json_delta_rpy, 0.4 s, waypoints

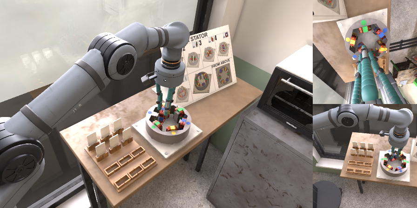R 711 -59 119, -1 1 -100, 22 -98 -1, 25. Base. Camera 125 -336 727, 65 35 -67, 52 -85 6

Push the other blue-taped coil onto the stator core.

{"arm": {"position": {"x": 0.2, "y": -0.5, "z": -13.3}, "rotation": {"roll": -0.1, "pitch": -0.2, "yaw": -0.1}, "grip": 0.12}, "base": {"forward": -0.1, "left": -0.1, "turn_left": 0.0}}
